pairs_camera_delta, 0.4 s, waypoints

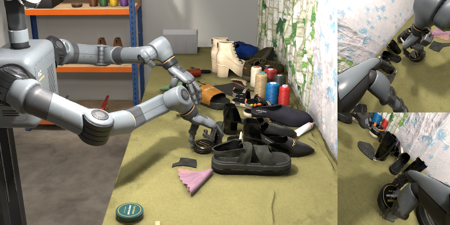R 131 113 1793, 2 93 36, 97 -10 21, 72, tips 17 3 123, 28 91 125, 6 91 125, -14 43 56. L 56 -51 1915, 1 93 37, -92 -14 37, 96, tips 17 13 122, 29 -106 123, 6 -107 125, -13 -40 66. Camera 1538, -2 -93 -37

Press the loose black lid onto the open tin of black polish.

R: position x=+2 y=+2 z=-4 rotation rx=+0.0 ry=+0.1 rz=+0.0 grip=-15 thumb thumb_x=+1 thumb_y=+19 thumb_z=+0 index index_x=+0 index_y=-9 index_z=+1 middle middle_x=-1 middle_y=-9 middle_z=-1 ring ring_x=+0 ring_y=+0 ring_z=+0 | L: position x=+1 y=+0 z=+0 thumb thumb_x=+0 thumb_y=+0 thumb_z=+0 index index_x=+0 index_y=+1 index_z=+0 middle middle_x=+0 middle_y=+0 middle_z=+0 ring ring_x=+0 ring_y=+0 ring_z=+0
